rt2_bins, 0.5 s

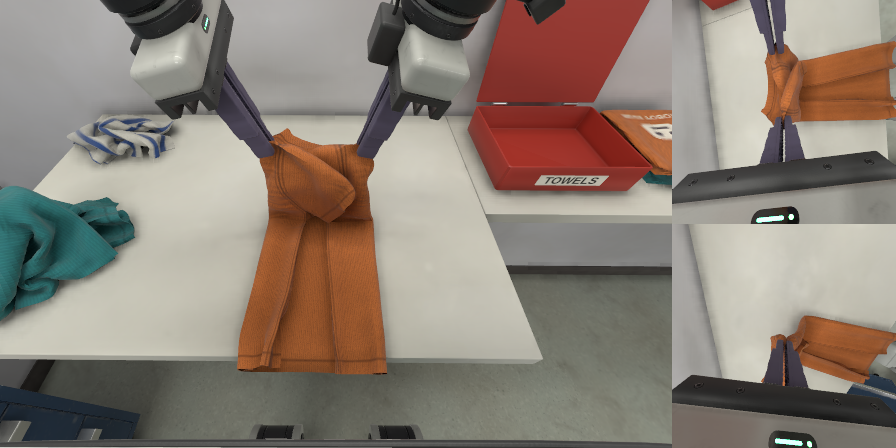R 469 -42 935, 23 24 -94, -97 2 -23, 4. L 468 98 936, 23 -24 -94, -97 -4 -23, 5. Base. Head 0 52. Camera 145 0 1173, 62 0 -78, 0 -100 0

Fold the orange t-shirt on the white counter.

0 99 127 134 128 113 126 255 99 128 133 128 113 128 255 128 128 128 128 128
